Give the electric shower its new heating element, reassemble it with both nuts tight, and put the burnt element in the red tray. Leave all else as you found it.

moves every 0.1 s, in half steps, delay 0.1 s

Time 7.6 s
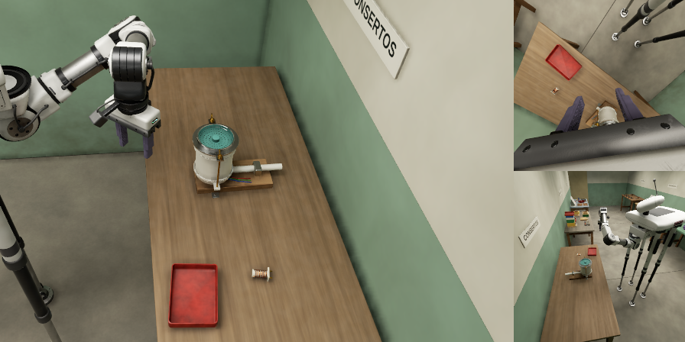C547 R457696443500600499410500544058e438673524

R576524574500470500500
R576524574500470500500
R576524574501470498500
R575524573501472498500
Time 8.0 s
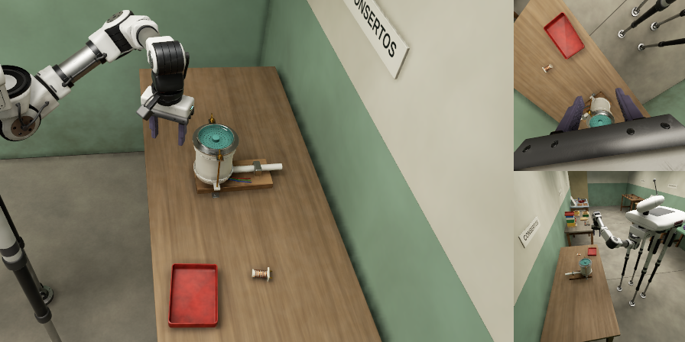C547 R474701459499600499403500522058e433676532

R575528573501472498500
R576530571501470498500
R576532571501470498500
R574538570500472500500e493498505
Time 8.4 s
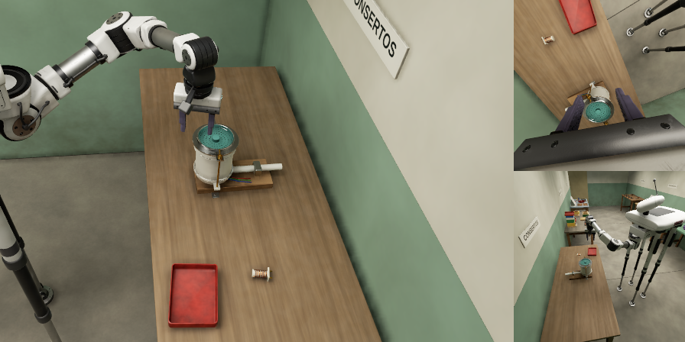C547 R490707474500600500400500501058e432680536

R570544569501476498500e495496503
R560552559501482498500e503512503
R550560547500490497500
R531556526
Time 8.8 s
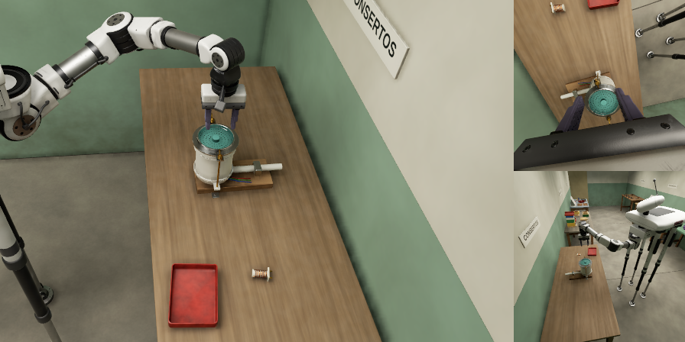C547 R506718490499600500402500482058e432683537

R512544510
R500524500500500500500
hold
hold
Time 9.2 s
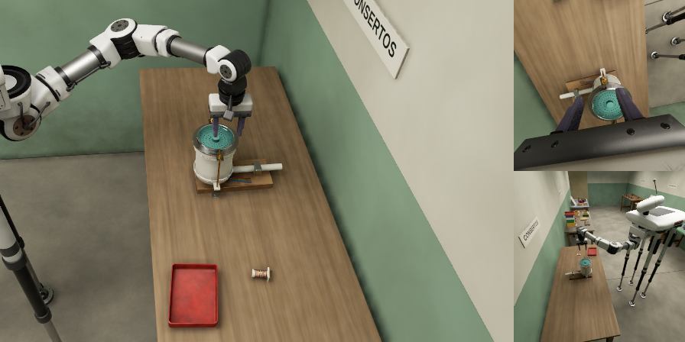C547 R508726493500600500402500481058e433686538

hold
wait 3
R492520504500490500472
R484542507500480500500
R484560510500468500500
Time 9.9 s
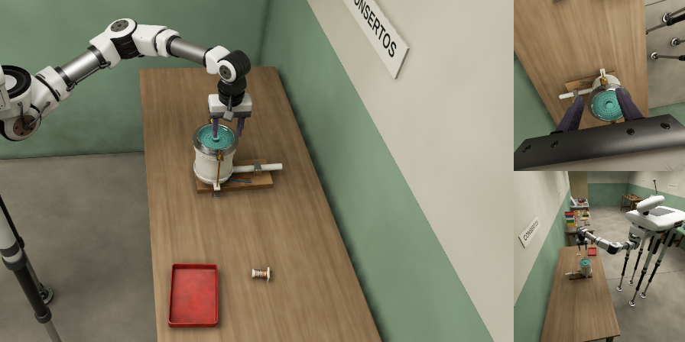C547 R508727493500600500402500478058e432687539

R488570505500462500500
R493574502500466500500
R497572500500476500500
R499560502500488500500
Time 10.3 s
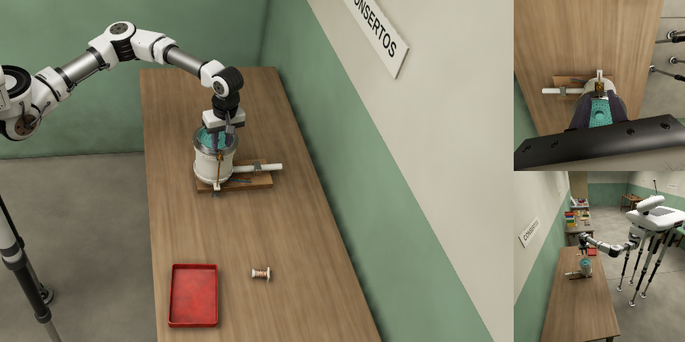C547 R505741494500600500410500455030e430692543

R500544500
R500524500
R500506500500500500470
hold
